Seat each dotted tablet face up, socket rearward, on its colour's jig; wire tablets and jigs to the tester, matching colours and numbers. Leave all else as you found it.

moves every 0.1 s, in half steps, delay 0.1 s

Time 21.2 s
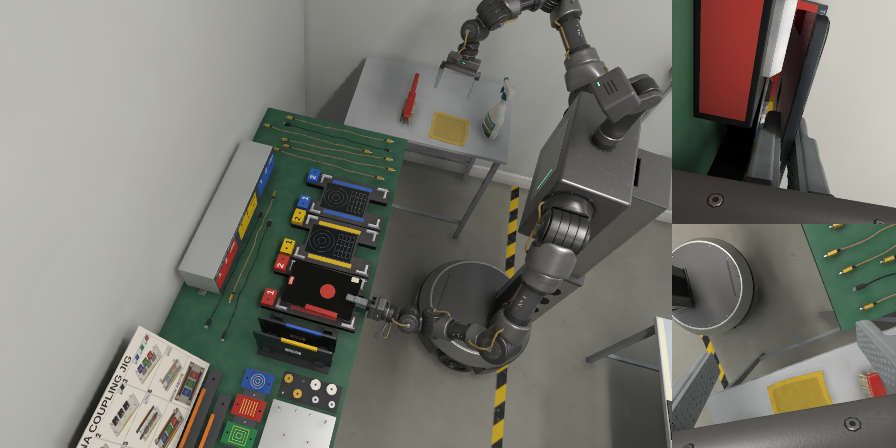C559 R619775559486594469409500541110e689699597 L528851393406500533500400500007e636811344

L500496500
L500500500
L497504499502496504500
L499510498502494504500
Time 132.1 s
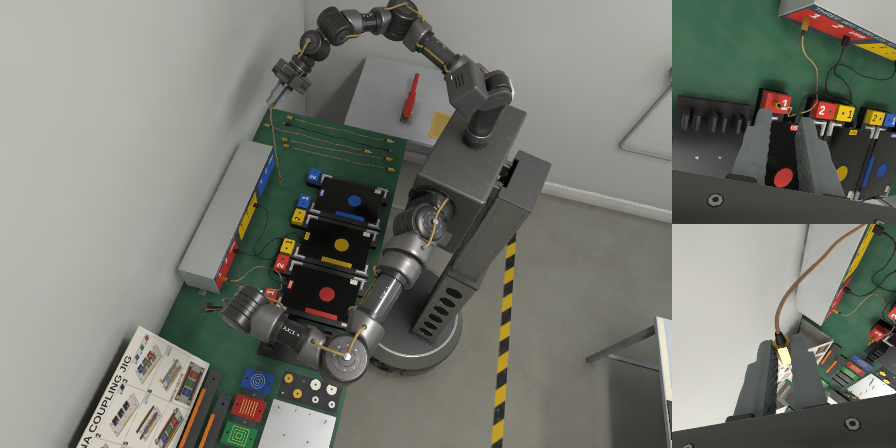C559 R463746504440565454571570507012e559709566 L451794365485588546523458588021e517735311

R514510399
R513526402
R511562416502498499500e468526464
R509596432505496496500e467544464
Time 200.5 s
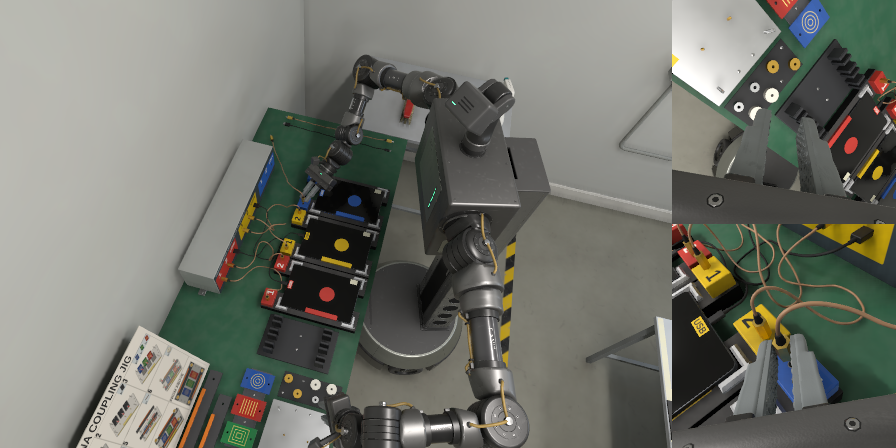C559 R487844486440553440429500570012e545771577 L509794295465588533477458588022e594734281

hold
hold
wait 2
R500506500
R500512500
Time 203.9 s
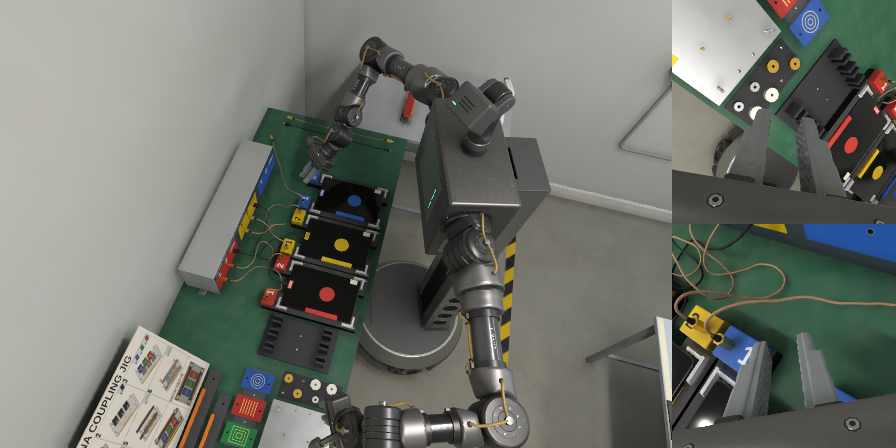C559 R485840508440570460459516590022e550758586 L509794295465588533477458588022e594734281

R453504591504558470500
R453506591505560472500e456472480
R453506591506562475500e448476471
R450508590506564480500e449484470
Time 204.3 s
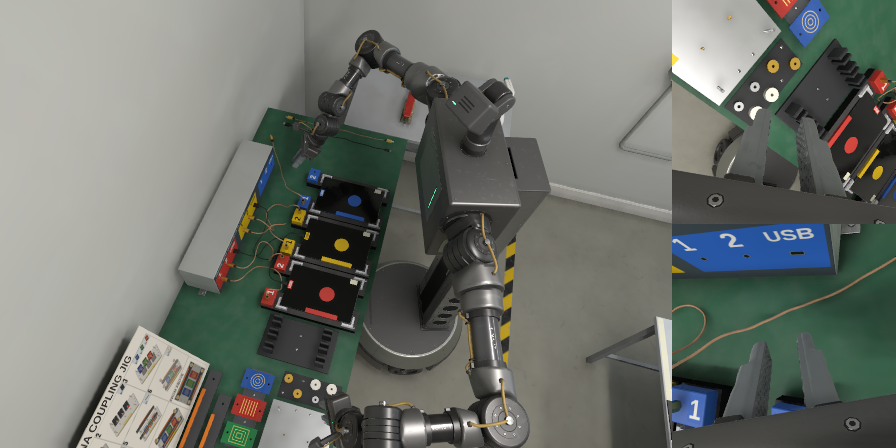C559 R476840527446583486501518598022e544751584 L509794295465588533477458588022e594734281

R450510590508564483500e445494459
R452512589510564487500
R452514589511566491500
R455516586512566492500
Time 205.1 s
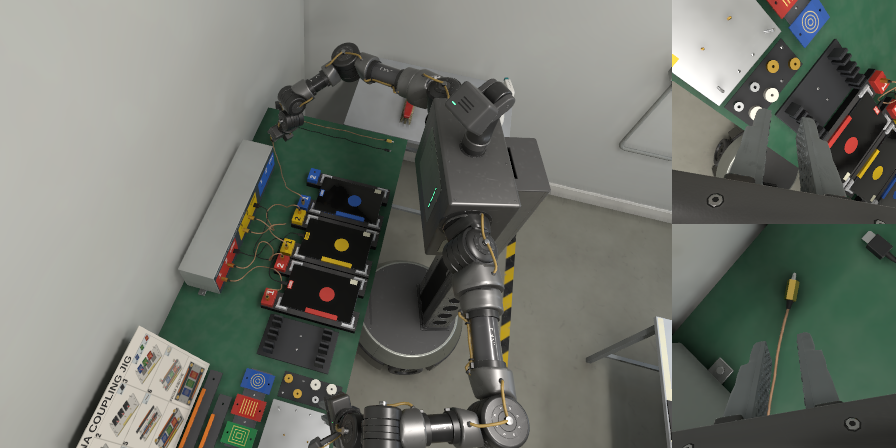C559 R456845563470588538580502559022e523753565 L509794295465588533477458588022e594734281

R471532552515544504500
R482526532511528504500
R493516514
R499504503503502501500
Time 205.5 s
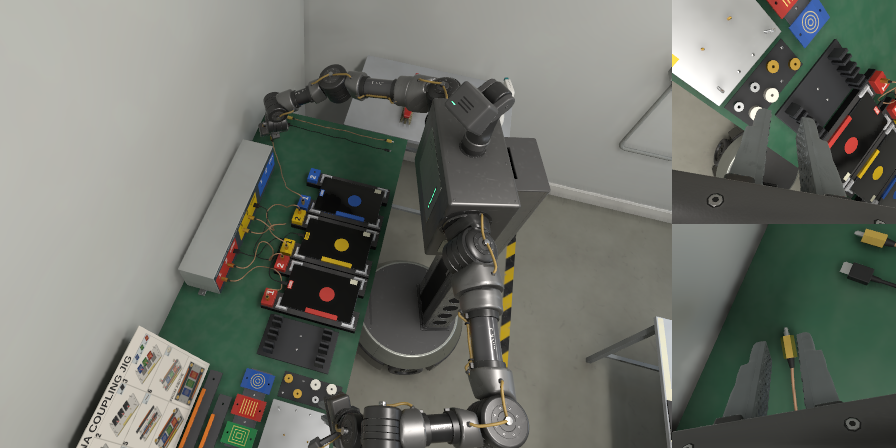C559 R450850574482583553595500531022e514761547 L509794295465588533477458588022e594734281

hold
hold
R500524500
R499544498498500501500
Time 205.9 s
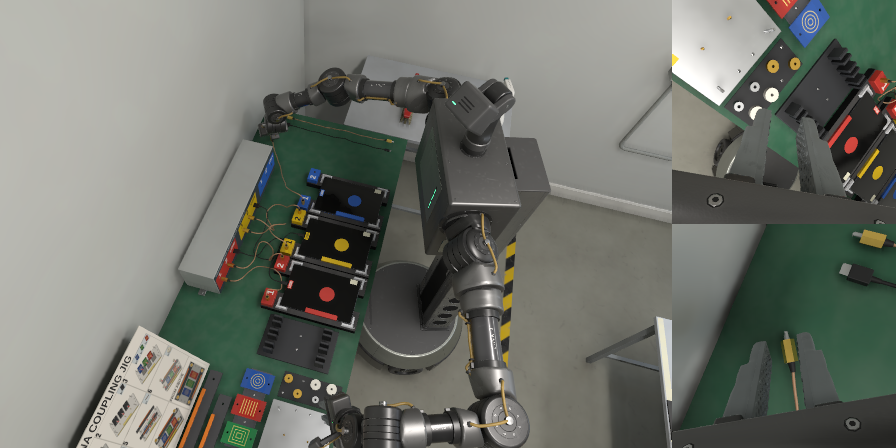C559 R450851574483582555595500530022e514762546 L509794295465588533477458588022e594734281

R501552497
R499542498
R500526500
R500510500
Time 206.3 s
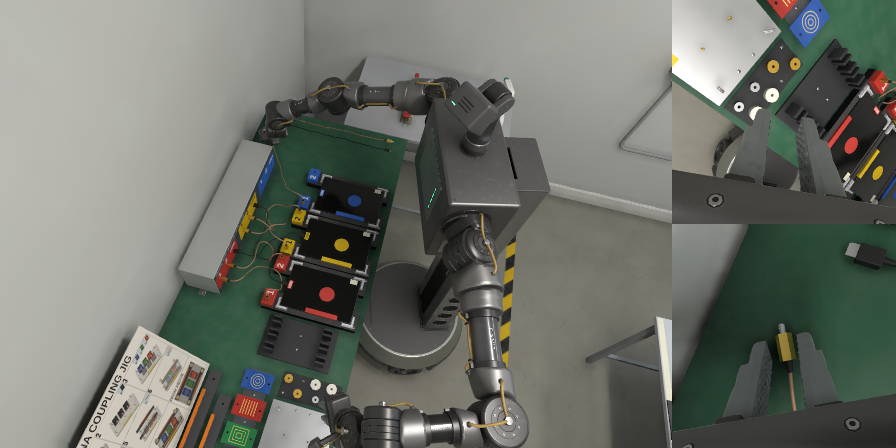C559 R450860574483582554595500530022e514768540 L509794295465588533477458588022e594734281

hold
R502500499500500500478
hold
R500500500
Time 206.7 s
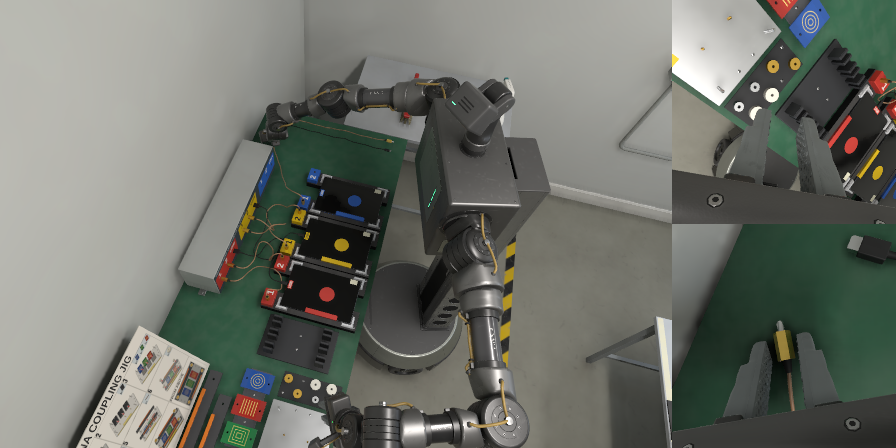C559 R450861574482582554595500530022e514769539 L509794295465588533477458588022e594734281

hold
hold
hold
R499476498
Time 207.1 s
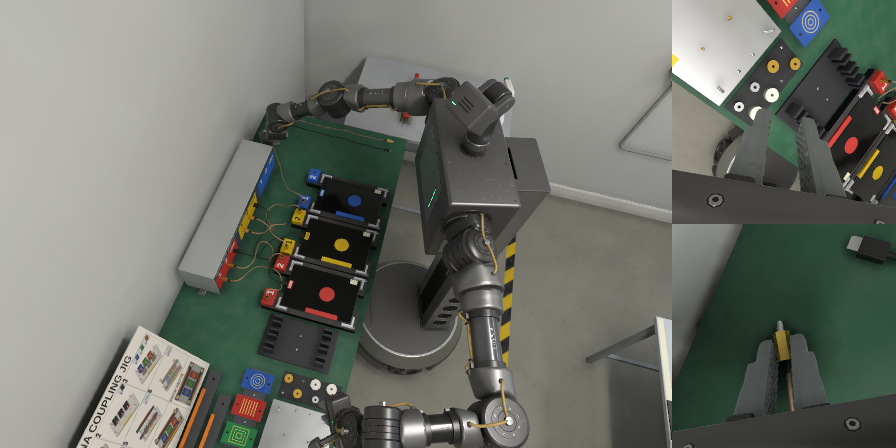C559 R450861574482582554595501530012e514769539 L509794295465588533477458588022e594734281

R500446496497498499500
R501412488496494500500
R506394475494490501500e514420577
R507388457493482503500e517416571
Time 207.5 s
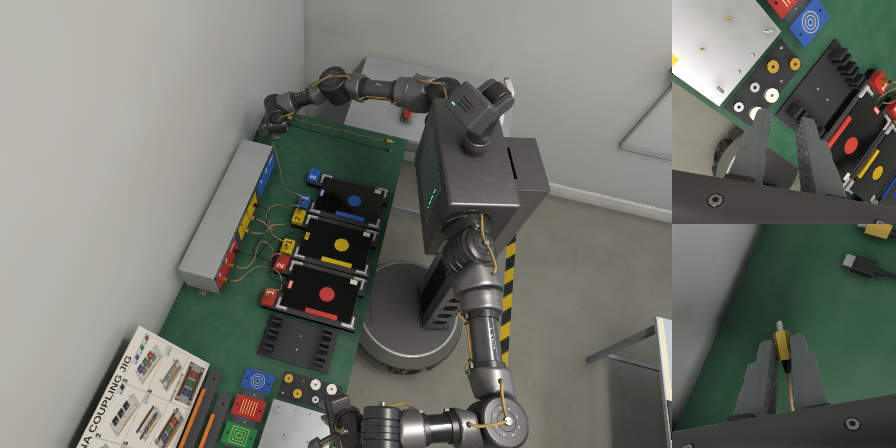C559 R450849572481583552594501533012e515762548 L509794295465588533477458588022e594734281

R511392440488476503500e522426565
R513404420485470505500
R514418404484464507500
R517440390483460510500
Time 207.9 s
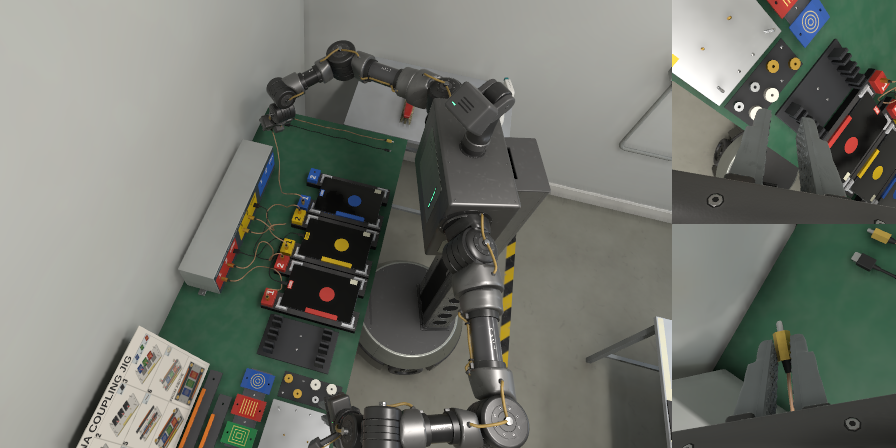C559 R453828558469586540587508549012e519747562 L509794295465588533477458588022e594734281

R518456378481456511500
R517474370482452513500
R518492367482452514500
R516516368484452518500e514522511
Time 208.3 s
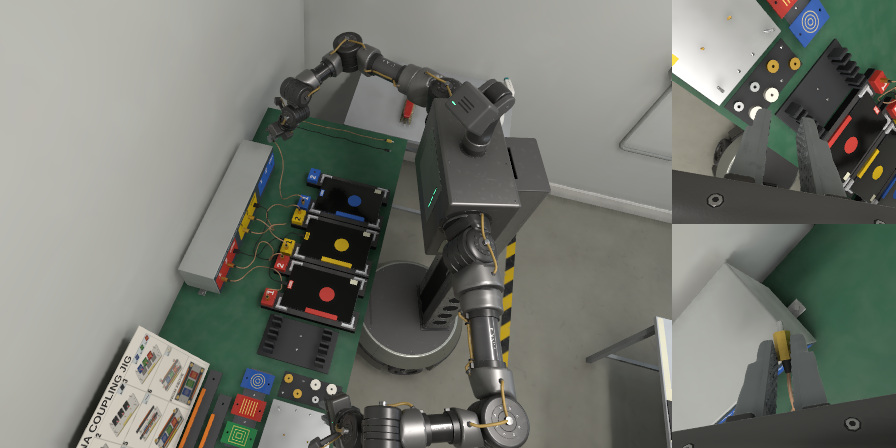C559 R456820534453586518566521572012e524743568 L509794295465588533477458588022e594734281

R513534372483454521500e517540508
R508556385485456520500e519560503
R504578400487462519500e521578497
R495596425490470517500e517578490
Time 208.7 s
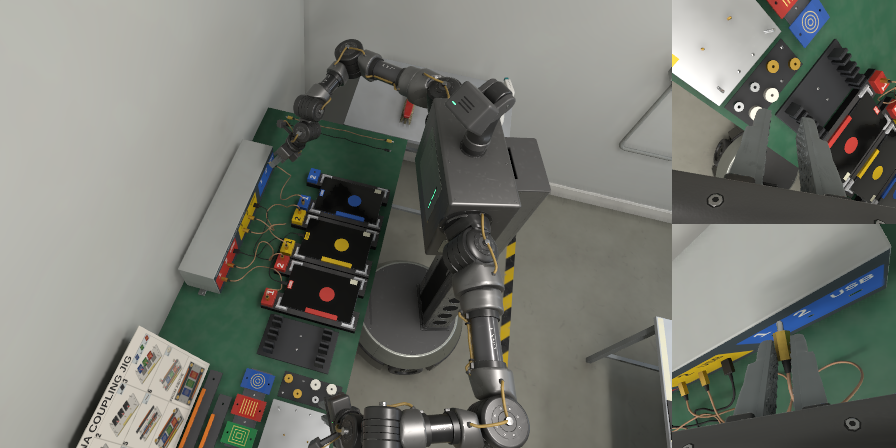C559 R459828510441580493538536585012e526751569 L509794295465588533477458588022e594734281

R489602450493478514500
R479580477496488511500
R474554492498494505500
R481524502
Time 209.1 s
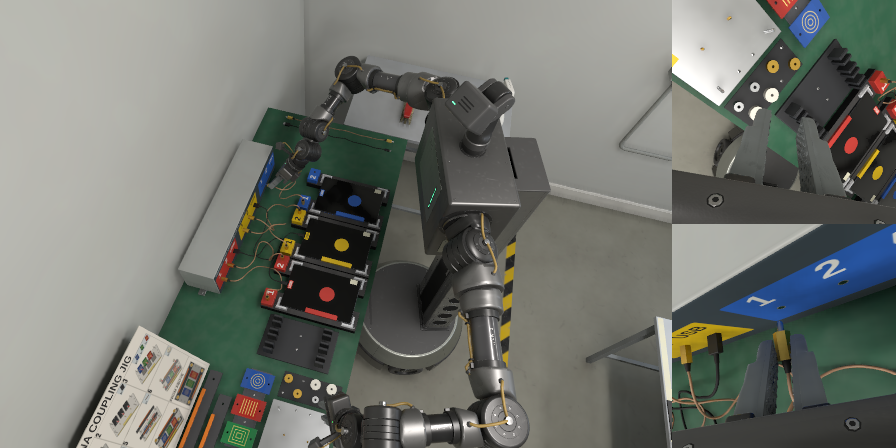C559 R455845501436574482524542587012e529765566 L509794295465588533477458588022e594734281

R494510501
hold
hold
hold
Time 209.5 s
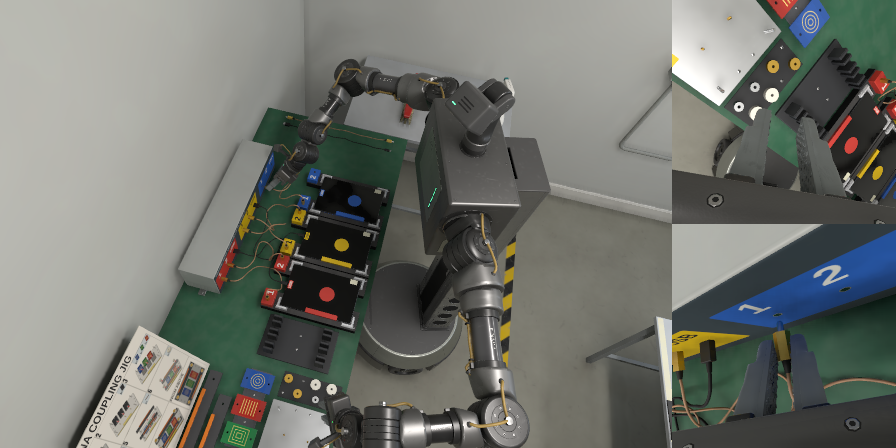C559 R454848501436574481523542588012e528767564 L509794295465588533477458588022e594734281

hold
hold
hold
hold
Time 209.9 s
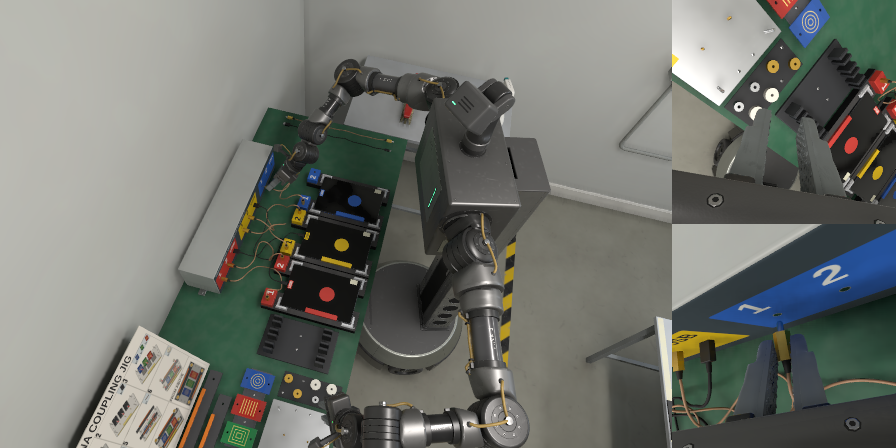C559 R454848501436574481523542588012e528767564 L509794295465588533477458588022e594734281

hold
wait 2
R496500502
R490500502
R486498504
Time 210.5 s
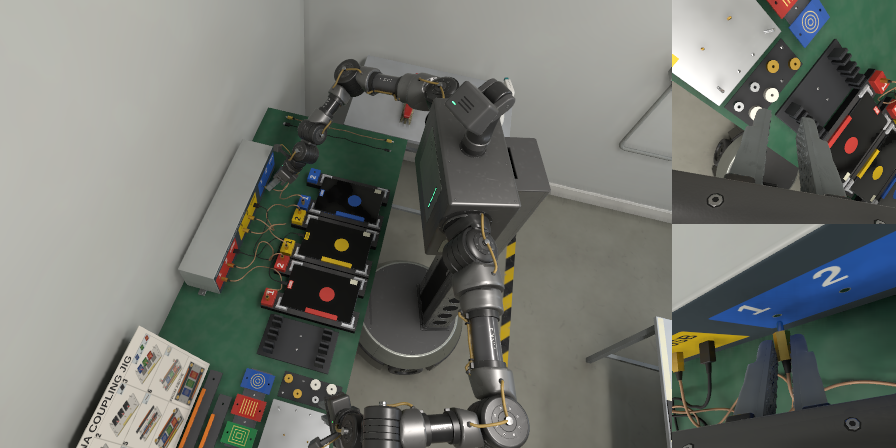C559 R454848501436574481523542588012e528767564 L509794295465588533477458588022e594734281

R485498505
R479500507
R471498509
R468500508
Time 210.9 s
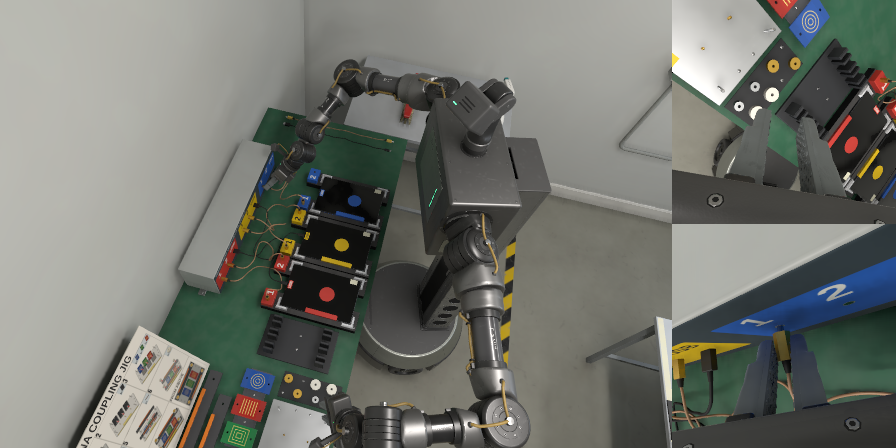C559 R451848501436575481523542588012e527767563 L509794295464587533477458588022e594734281

R466500508
R473500508
R475500507
R485500505
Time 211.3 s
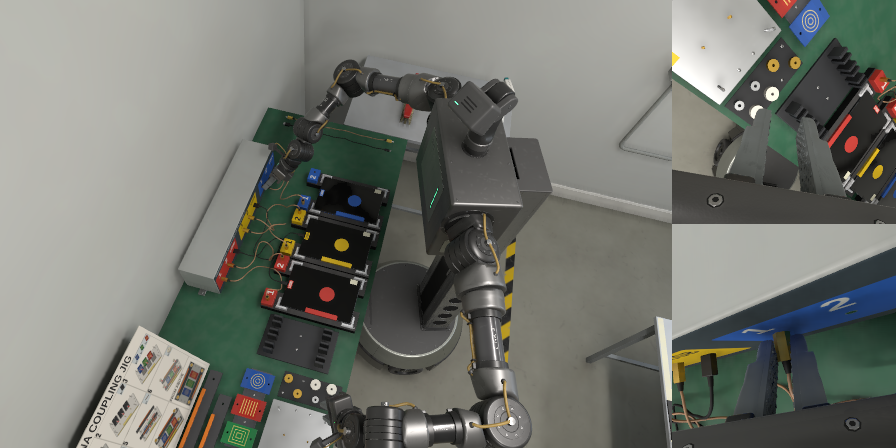C559 R450848502438576480523542588012e526766562 L510794295464587533477458588022e594734281

R493500503
R496500502
hold
hold
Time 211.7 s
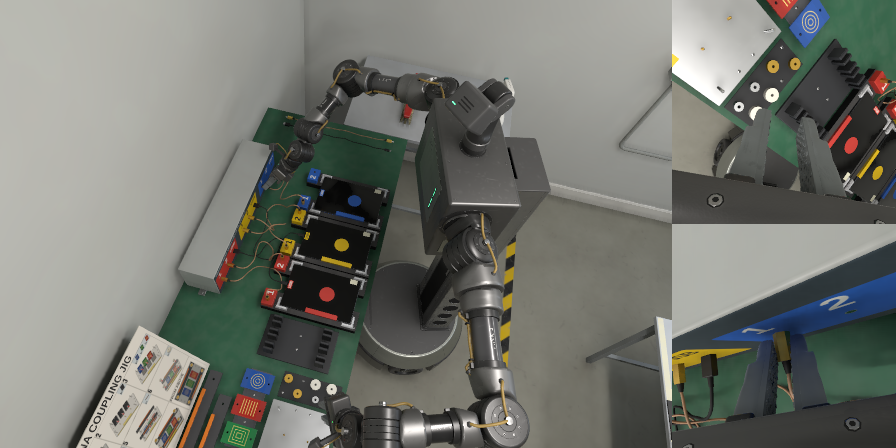C559 R450848502436575481523542588012e527766563 L509794295465588533477458588022e594734281

R500500500500500500500
hold
hold
hold
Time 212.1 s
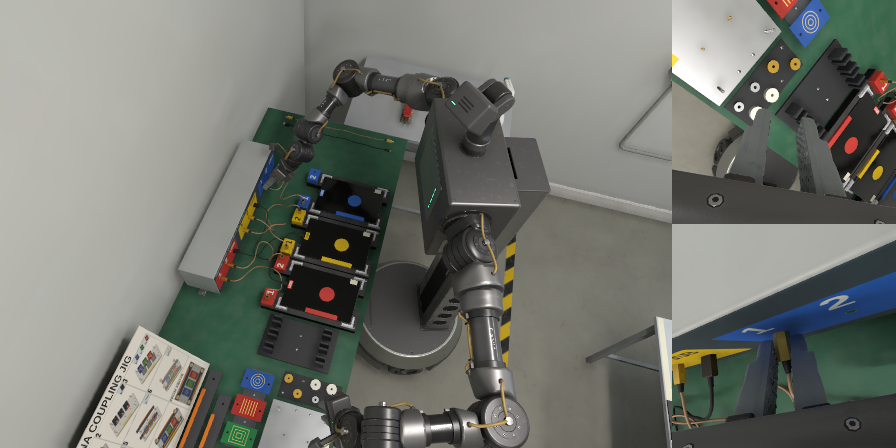C559 R450848502436575481523542588012e527767563 L509794295465588533477458588022e594734281

R500500500500500500510
hold
hold
hold
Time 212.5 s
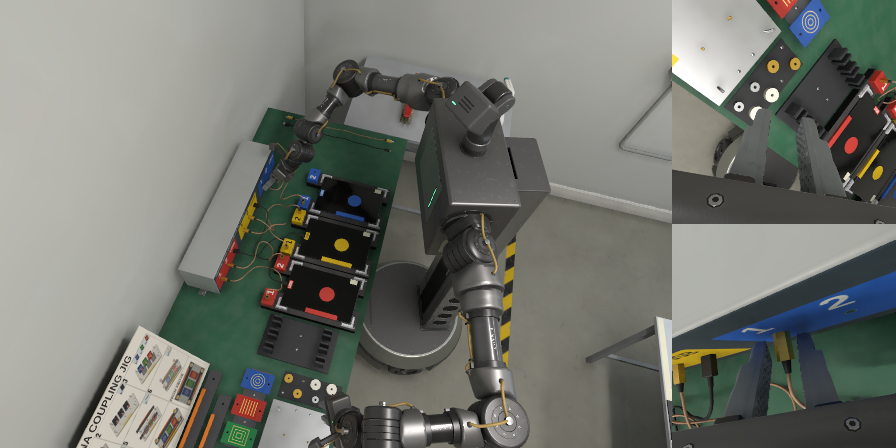C559 R450848502436575481523542588022e527767563 L509794295465588533477458588022e594734281

R503498501
R513484505
R527466512
R554452528501500493500
R585454543501496482500
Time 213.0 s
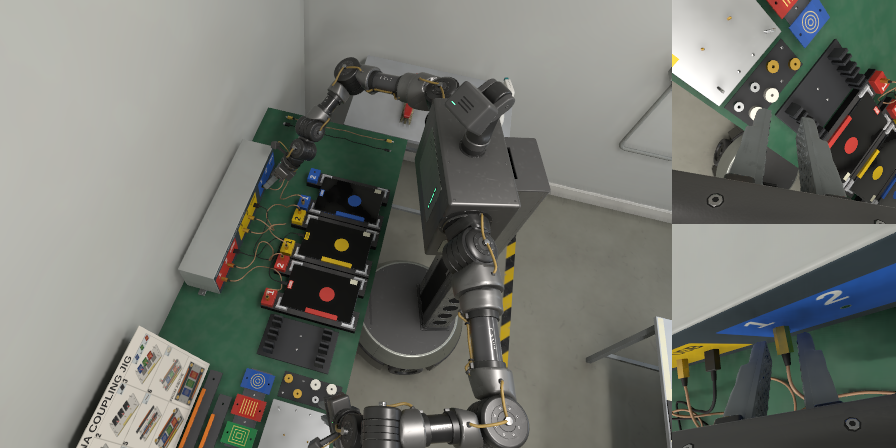C559 R453844503436575481523542588022e529765566 L509794295465588533477458588022e594734281

R605464558501494473500
R614480565501492469500
R618492568502492466500e550450554
R619500570503494463500
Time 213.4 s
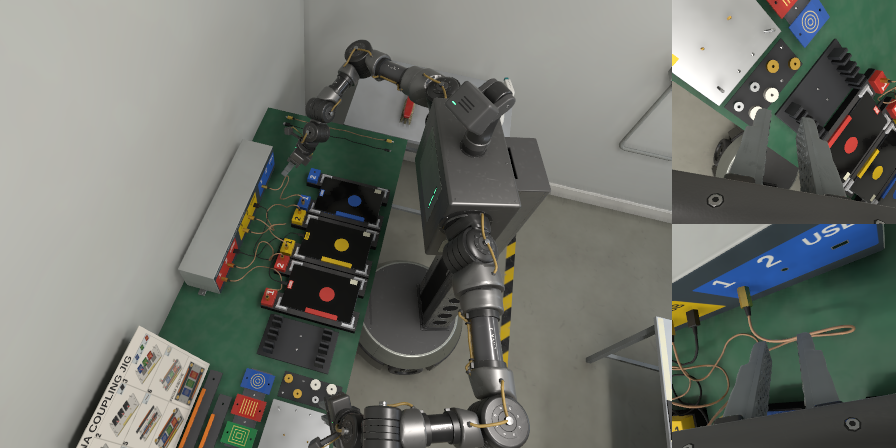C559 R472837513449584480526538589022e538755578 L509794295465588533477458588022e594734281

R619504572503494463500
R621506571502492464500
R622508573502492466500
R619510572502492466500
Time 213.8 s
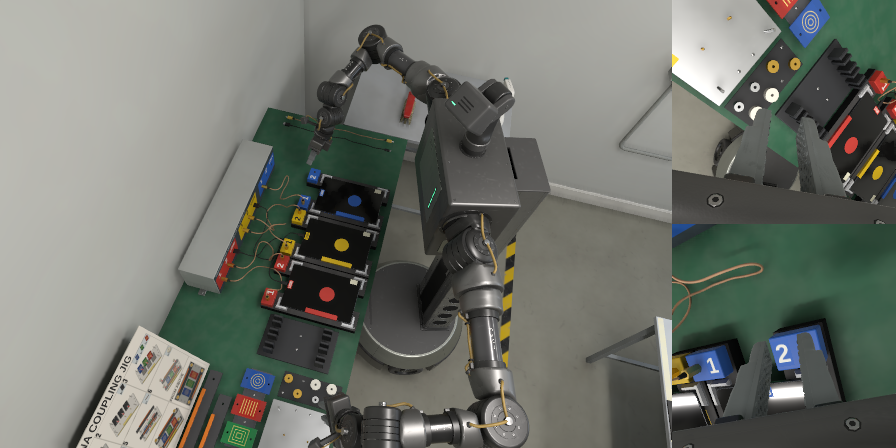C559 R496837527471593480530529591022e549748588 L509794295465588533477458588022e594734281

R619512572502492466500
R619512572502494464500
R619514572502494464500
R619514572502492464500
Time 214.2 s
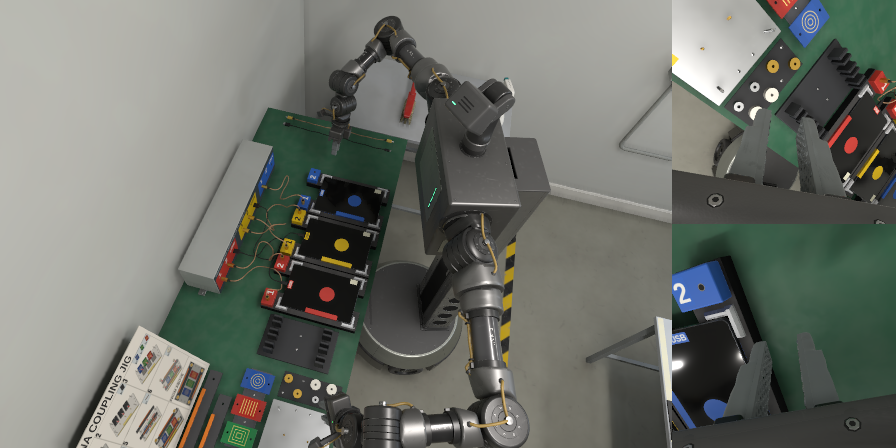C559 R520839542494598480531521593022e563744595 L509794295465588533477458588022e594734281

R619516572502492466500
R617516571502492466500e538486512
R616518569502494466500
R612520570502494466500
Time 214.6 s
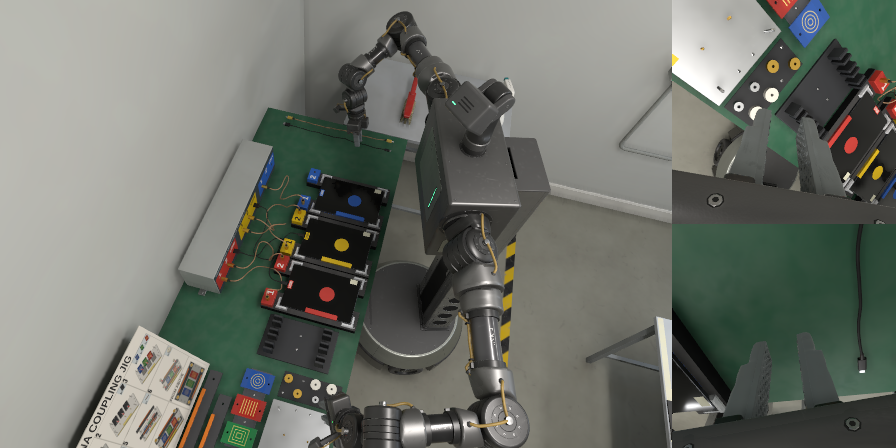C559 R544842556518597482530512595022e573742598 L509794295465588533477458588022e594734281

R614524570503492463500
R612528569503492463500
R591530556502494471500
R567530542501496478500
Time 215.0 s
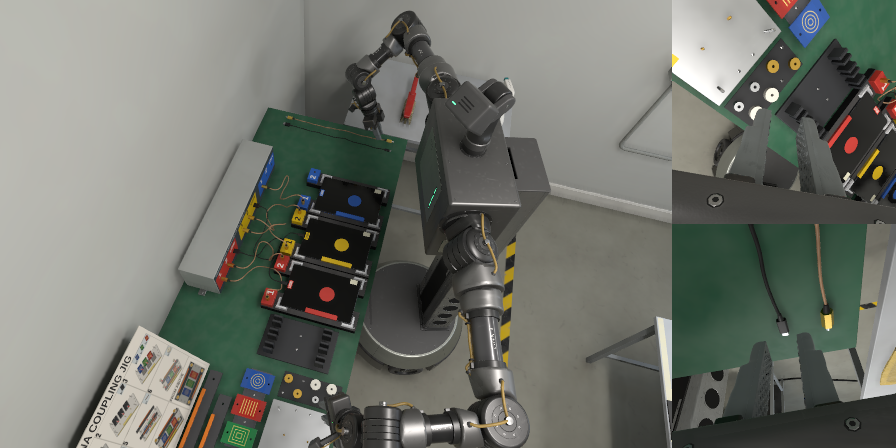C559 R567847571542590485527503596022e577742599 L509794295465588533477458588022e594734281

R537522523501496488500
R515510509
hold
R499498498500500500500
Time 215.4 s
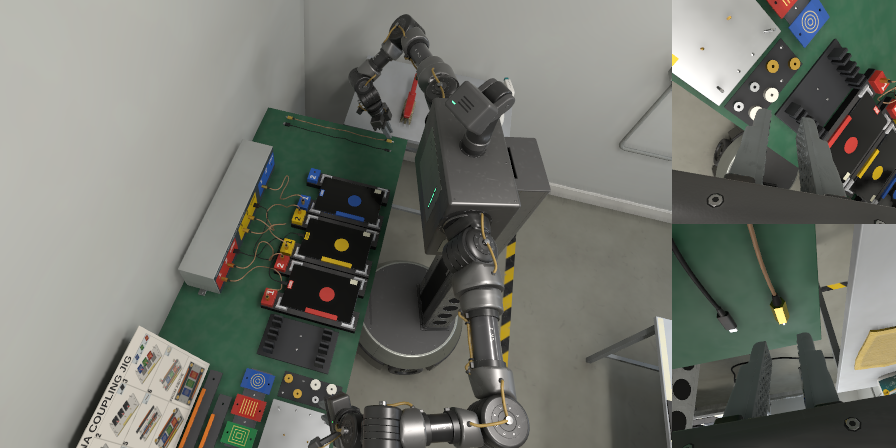C559 R576851577551585487525500597022e576745598 L509794295465588533477458588022e594734281

hold
R498500501
R498508501
R501528502
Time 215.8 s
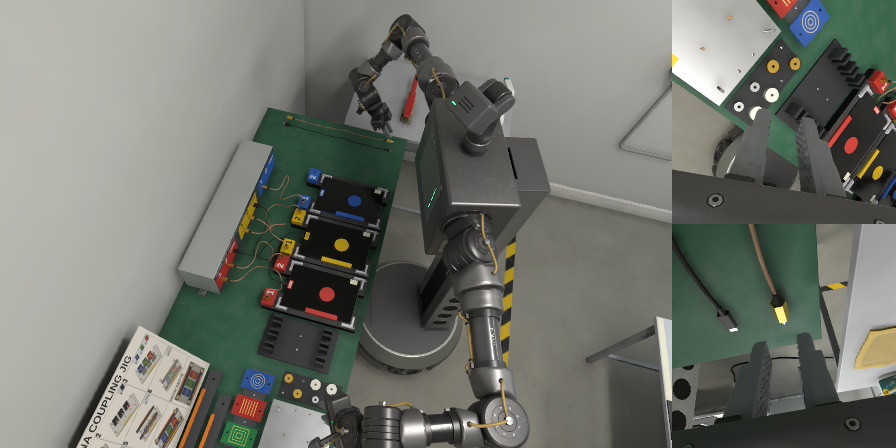C559 R576851577551585487525500597022e576745598 L509794295465588533477458588022e594734281

R503544501500502500500
R503550501
R500540500
R502520499
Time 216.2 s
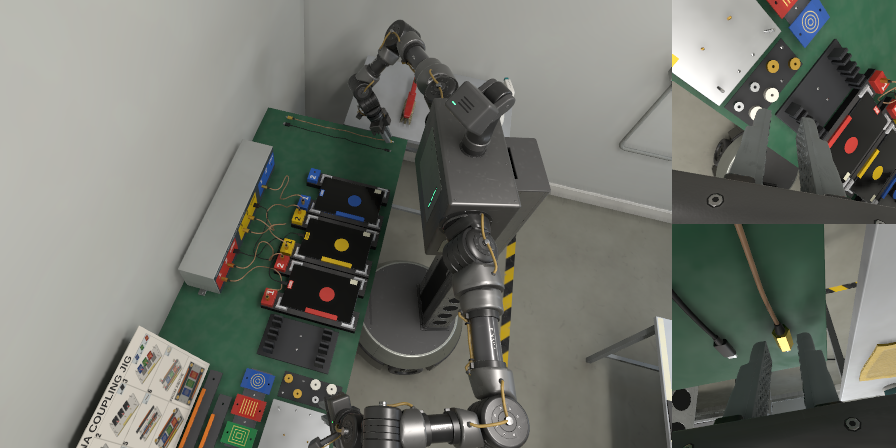C559 R576860577551585486526500597022e572749597 L509794295465588533477458588022e594734281

hold
R502500499
R500500500500500500478
hold
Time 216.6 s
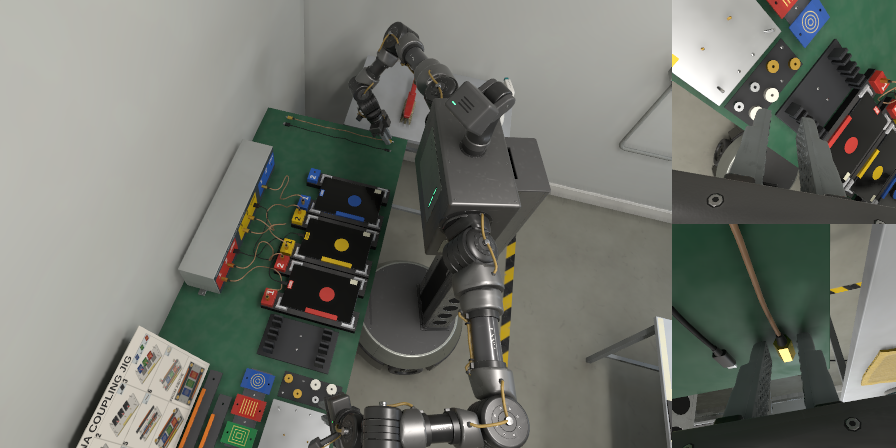C559 R576861577551585486526500597022e571750596 L509794295465588533477458588022e594734281

hold
hold
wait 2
R495474498499500503500
R488446492497498503500
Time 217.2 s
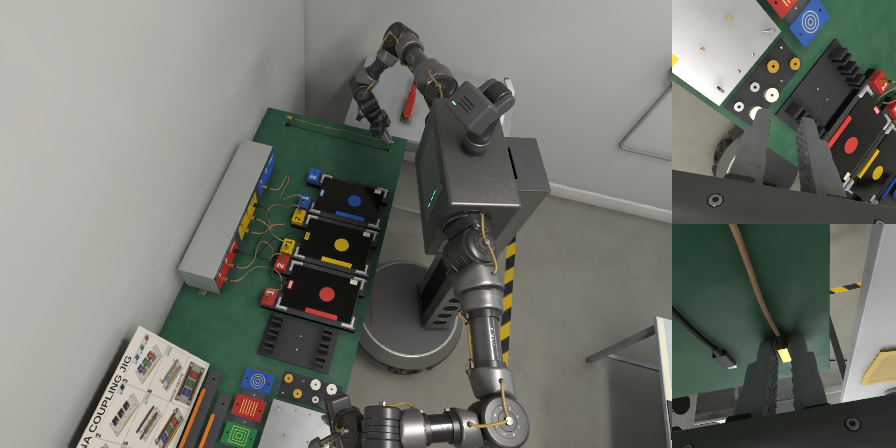C559 R576861577551585486526500597012e571750596 L509794295465588533477458588022e594734281

R470416483492496508500
R452402471487492515500
R434398459479488522500
R421402450473484532500
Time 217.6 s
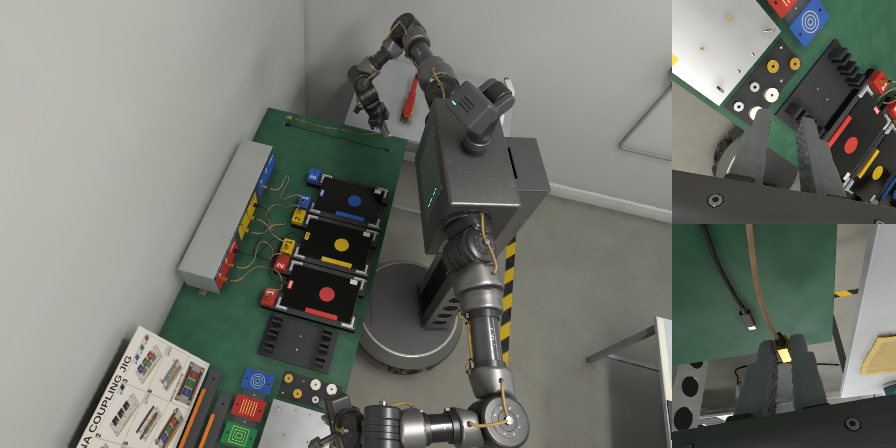C559 R570847573546587484523506597012e578743599 L509794295465588533477458588022e594734281

R411416443468480541500
R403428440465476549500
R400442437467474554500
R400454437469474558500
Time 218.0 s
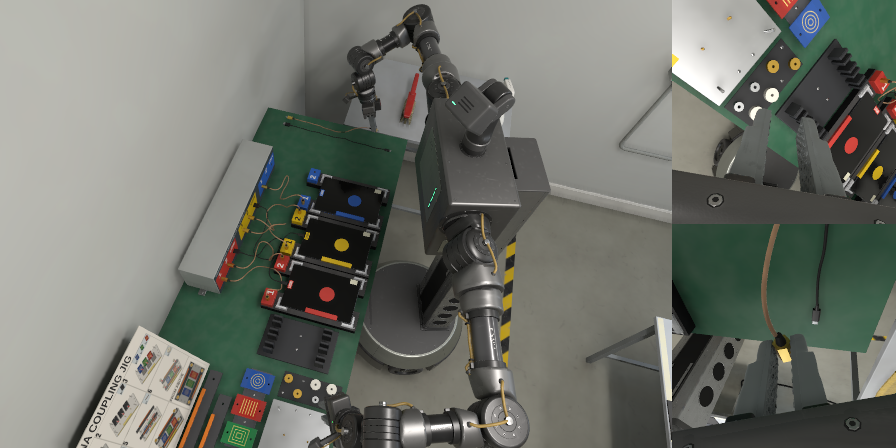C559 R553829562525592470504530595012e586736600 L509794295465588533477458588022e594734281

R402466438472476561500
R401476439477476561500
R402486438482476563500
R402496438485478564500
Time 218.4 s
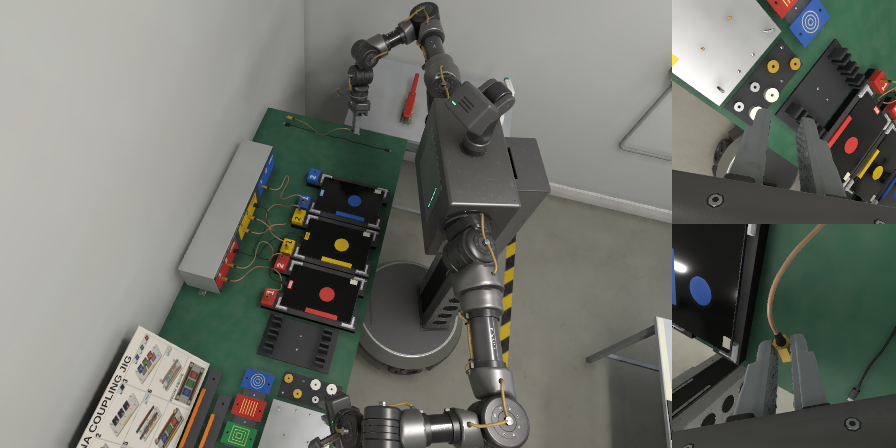C559 R533821550495589454472543586012e590734601 L509794295465588533477458588022e594734281

R406506441487480565500
R408516440491482568500
R410532440494484570500
R415548442497486567500e431548487
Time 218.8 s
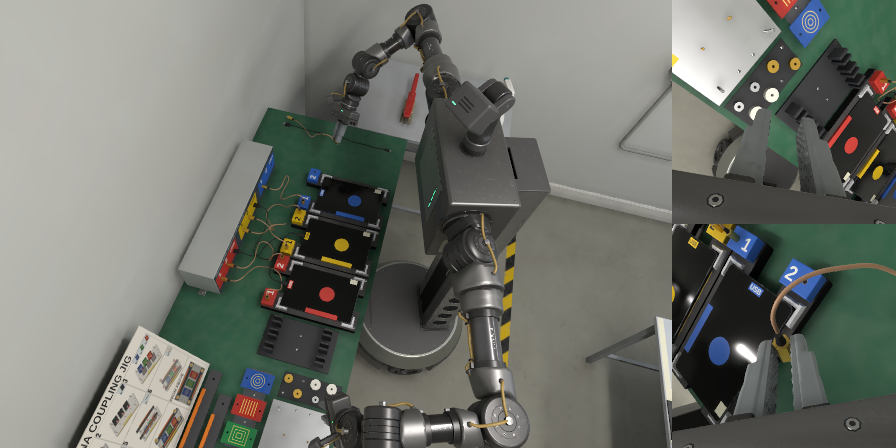C559 R514822537466575444443531576012e586737600 L509794295465588533477458588022e594734281

R428572447500490559500e411562478
R443586455503496547500e414576470
R468586468502498530500
R486570482502500514500
